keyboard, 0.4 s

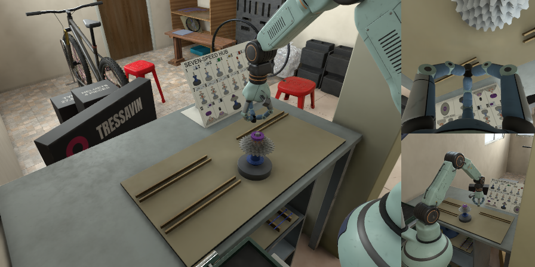R 172 528 824, -1 100 1, -94 -1 34, 14, tips 0 -15 132, 12 9 132, -13 6 132. Base. Camera 1490, -3 58 81, 100 4 0

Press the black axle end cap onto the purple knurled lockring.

> a5 r42 s82 x14
